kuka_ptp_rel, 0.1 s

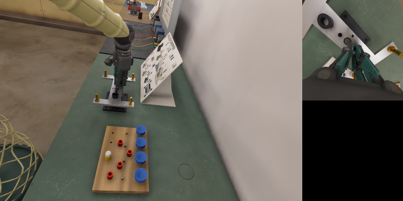R joints 131 5 41 88 -38 -60 26, 776 71 954, -1 1 -100, -40 92 1, 8. Torso joints 537. Camera 762 -584 1390, 21 75 -62, 98 -13 17

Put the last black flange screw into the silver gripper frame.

PTP_REL {A1 1.46, A2 -1.48, A3 -2.49, A4 0.37, A5 3.30, A6 1.45, A7 9.68}
GRIP(0.0)
